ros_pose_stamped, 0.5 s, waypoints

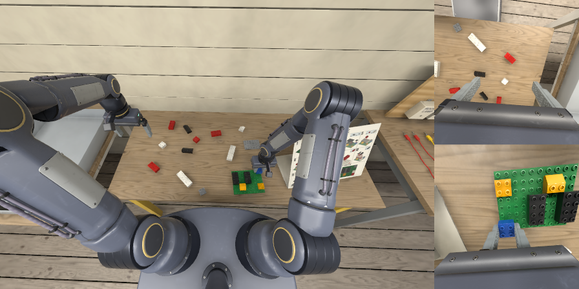R 412 -212 40, 0 1 -100, -9 100 1, 30. L 437 344 307, 0 0 -100, 0 100 0, 110. Base. Camera 44 2 834, 55 1 -83, 2 -100 0
right_pose: {position: {x: 0.4117, y: -0.2120, z: 0.0396}, orientation: {x: -0.047, y: 0.999, z: 0.003, w: 0.002}}
right_gripper: {position: 0.0303}
left_pose: {position: {x: 0.4366, y: 0.3444, z: 0.3074}, orientation: {x: 0.000, y: -1.000, z: 0.000, w: 0.001}}
left_gripper: {position: 0.1100}
base: {forward: 0.0000, left: 0.0000, turn_left: 0.000}

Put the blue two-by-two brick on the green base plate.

right_pose: {position: {x: 0.4127, y: -0.2111, z: 0.0377}, orientation: {x: -0.047, y: 0.999, z: 0.003, w: 0.002}}
right_gripper: {position: 0.0001}
left_pose: {position: {x: 0.4368, y: 0.3444, z: 0.3073}, orientation: {x: 0.000, y: -1.000, z: 0.000, w: 0.000}}
base: {forward: 0.0000, left: 0.0001, turn_left: 0.000}
